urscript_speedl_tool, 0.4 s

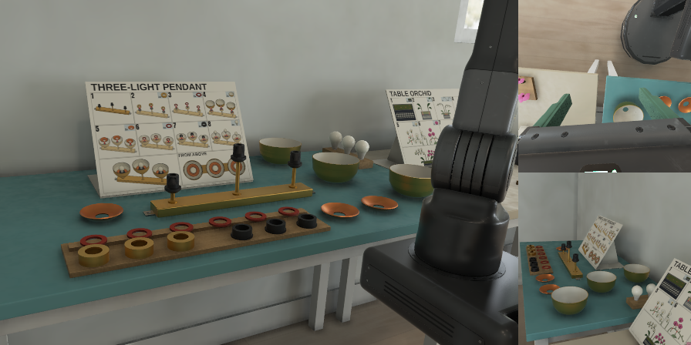R 671 115 1118, 0 100 0, -78 0 -62, 110. Base. Camera 416, 2 29 96, 100 -6 0

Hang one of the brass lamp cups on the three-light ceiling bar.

speedl(in_tool([-0.079, 0.146, 0.040, -0.01, 0.00, 0.00]), a=5)
rq_move(106)
set_base([0.000, 0.000, 0.002])
